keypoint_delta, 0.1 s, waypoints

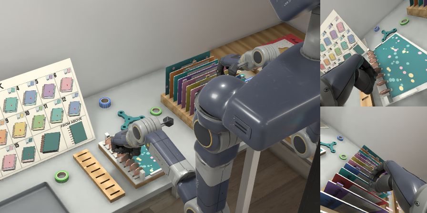R 261 1066 1503, -11 98 15, -58 -19 79, 4, tips 15 37 125, 24 56 125, 6 56 125, -10 40 66, -21 39 60. L -64 1180 1226, -1 100 1, 59 1 -81, 0, tips 21 -44 80, 18 -45 124, 6 -44 75, -10 -40 66, -22 -38 60. Base. Camera 2049, 2 62 78, 100 -3 0

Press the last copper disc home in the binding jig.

R499500500501499499501499499t500500500i500500500m500500500r500500500l500500500 L514494480502499498501500498t500500500i499496502m500500500r500500500l500499500 B500501500
